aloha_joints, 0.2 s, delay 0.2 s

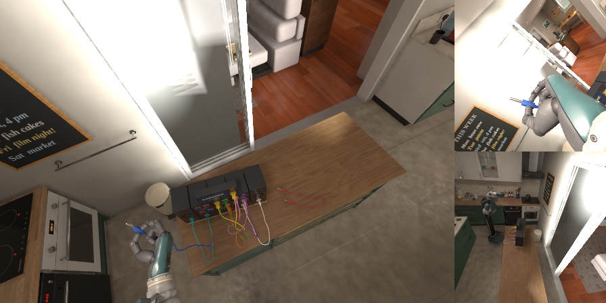R joints 125 41 -52 74 -106 68 -72, 555 -166 1652, 53 85 2, 85 -53 -1, 2, tips 18 33 107, 18 56 109, 6 45 63, -10 43 56, -22 42 51. Torso joints 684. Base. Camera 449 -499 2213, 52 14 -84, 4 -99 -14
[2.187, 0.717, -0.910, 1.284, -1.845, 1.194, -1.256, 0.02, 0.018, 0.033, 0.107, 0.018, 0.056, 0.109, 0.006, 0.045, 0.063, -0.010, 0.043, 0.056, -0.022, 0.042, 0.051, 0.684, 0.000, 0.000, 0.000]

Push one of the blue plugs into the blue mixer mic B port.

[2.154, 0.732, -0.933, 1.381, -1.907, 1.180, -1.156, 0.00, 0.019, 0.046, 0.101, 0.021, 0.044, 0.102, 0.006, 0.045, 0.063, -0.010, 0.043, 0.056, -0.021, 0.041, 0.052, 0.684, 0.000, 0.000, 0.000]
